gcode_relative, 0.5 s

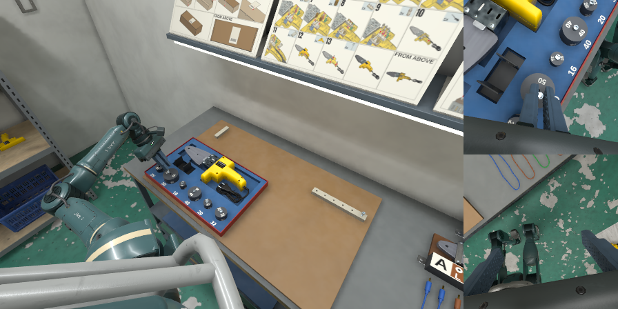R 381 -292 1159, 0 0 -100, 0 -100 0, 110. L 188 619 909, 32 -35 -88, -74 -67 0, 8. Base. Camera 152 -43 1561, 30 64 -71, 89 -46 -4

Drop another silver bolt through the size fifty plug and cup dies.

T2 G91 G1 X4.0 Y-3.2 Z-7.8 A0.0 B0.0 C0.0 S0.0
